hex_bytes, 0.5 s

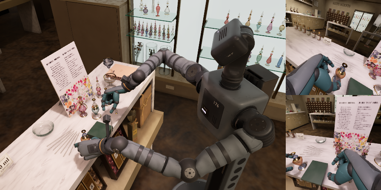R -170 731 826, -27 82 -51, -89 -1 46, 15, tips 15 26 124, 15 68 126, 7 44 74, -10 40 66, -22 39 60. L -241 756 642, -29 64 71, 93 0 38, 33, tips 15 -13 124, 16 -80 125, 6 -44 74, -10 -40 66, -22 -39 60. Camera 1727, 0 61 79, 100 0 0

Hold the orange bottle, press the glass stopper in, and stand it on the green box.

3BF837694800800800DA0800800800800800800800800800800800800800800800889801920800800800A83800800800800800800800800800800800800800800800
